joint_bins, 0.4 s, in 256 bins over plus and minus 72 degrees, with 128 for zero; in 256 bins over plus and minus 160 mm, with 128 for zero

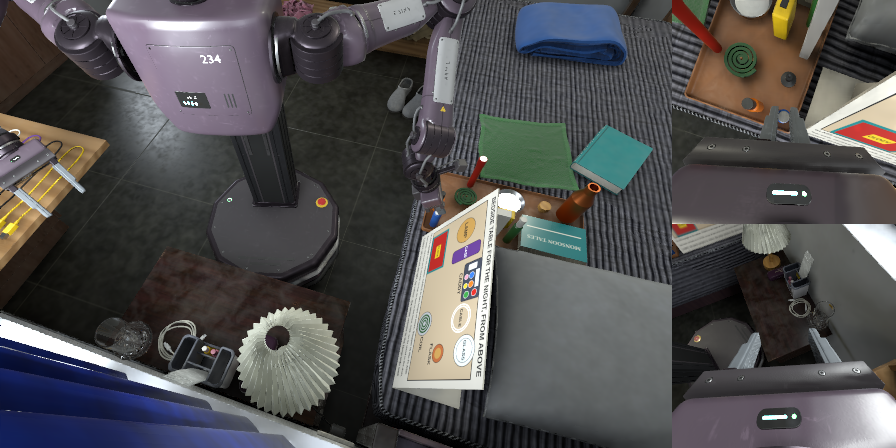R joints 72 131 -80 138 -42 35 -124, 307 -324 356, 40 58 -71, 82 -57 0, 70. L joints 78 122 -118 126 -53 -44 -2, 164 549 159, 0 47 -88, 100 0 0, 15. Torso joints 509. Base. Camera 717 295 973, -51 -3 -86, -4 100 -1

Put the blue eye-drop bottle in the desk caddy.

128 128 128 128 128 128 128 161 127 133 139 134 116 132 132 21 128 128 128 128
